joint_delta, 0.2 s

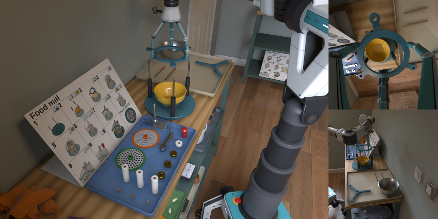R joints 75 80 -66 109 -90 100 11, 415 -387 251, 0 0 -100, -96 -29 0, 157, tips 0 -85 200, 74 43 200, -73 43 201. Torso joints 458. Base. Camera 574 624 717, -11 -79 -61, -99 13 1

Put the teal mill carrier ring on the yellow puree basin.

R509454499523502513567485t500508502i489492502m510495502 B500500500
